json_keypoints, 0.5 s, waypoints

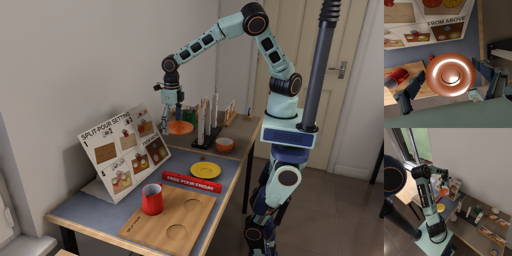R 477 244 214, 1 -1 -100, -2 -100 1, 130. Base. Camera 38 1292 734, 29 -86 -42, -95 -32 1
{"arm": {"points": [475.9, 245.3, 333.7, 478.2, 319.1, 212.9, 475.2, 168.8, 214.5]}, "base": [0.0, 0.0, 0.000]}

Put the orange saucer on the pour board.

{"arm": {"points": [417.8, 374.1, 310.2, 447.7, 431.1, 189.9, 388.6, 315.3, 190.5]}}
